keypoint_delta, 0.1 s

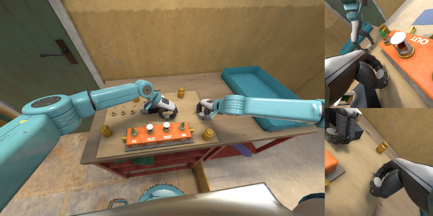R 219 494 350, 0 100 0, -22 0 98, 37, tips 15 21 124, 23 73 125, 6 72 125. L 27 494 337, 0 100 0, -100 0 -8, 36, tips 16 -21 124, 24 -73 126, 6 -72 126. Base. Head -8 51. Camera 536, 0 78 63, 100 0 0

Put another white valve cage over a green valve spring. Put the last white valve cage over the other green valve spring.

R500500500498500509502500491t500505500i500495500m500495499 L500500500510500501489500499t500496500i500505500m500505500 B500500500 E500500
